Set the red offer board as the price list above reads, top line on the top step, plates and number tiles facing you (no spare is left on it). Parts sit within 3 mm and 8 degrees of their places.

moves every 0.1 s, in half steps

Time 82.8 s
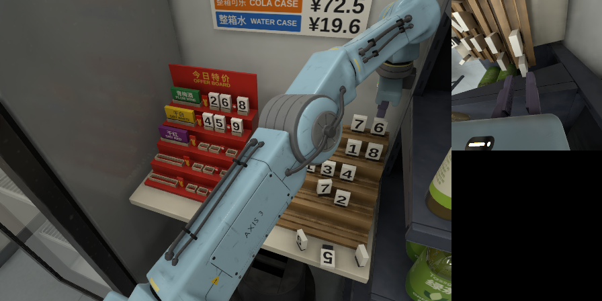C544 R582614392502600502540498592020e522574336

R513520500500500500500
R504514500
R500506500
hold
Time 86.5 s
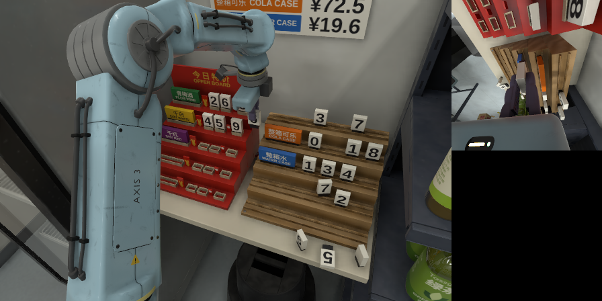C544 R505617401501600499540501592011e467539335

R394546531
R395550533
R399550531
R406548529
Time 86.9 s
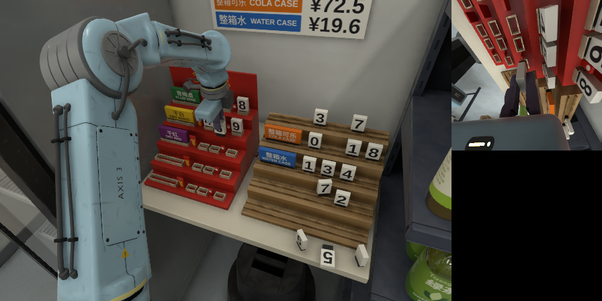C544 R482628408501600499540501592011e455543339

R421542523
R446536516
R466528511
R481524507
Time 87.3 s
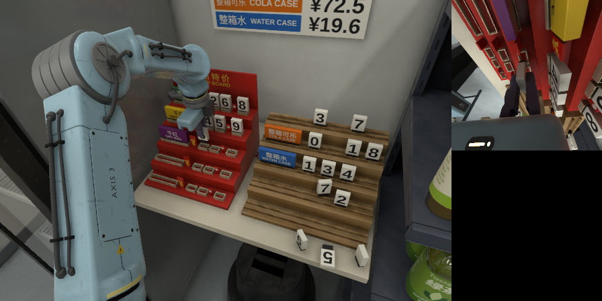C544 R471636412501600499540501592011e448548343

R491518503
R498510501
hold
hold
R500506500
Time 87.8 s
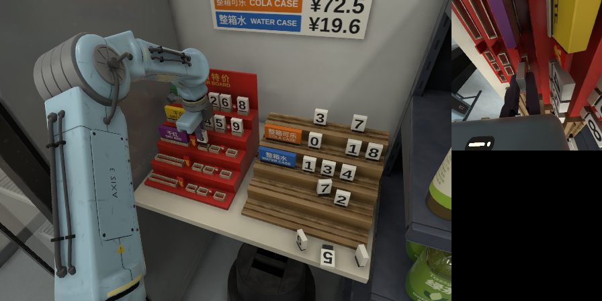C544 R470638412500600499540501592011e447549344

R500510500502500499500
R500512500
R500514500
R500514500
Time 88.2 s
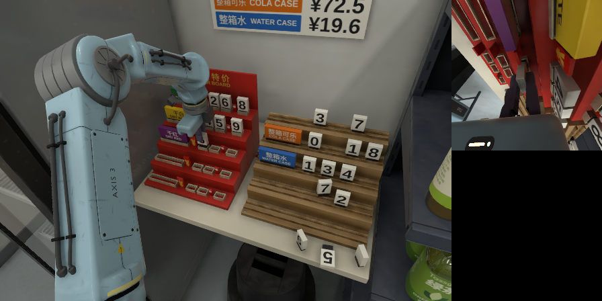C544 R470640412501600500540500592011e447550344

R500512500
hold
hold
R500502500
hold
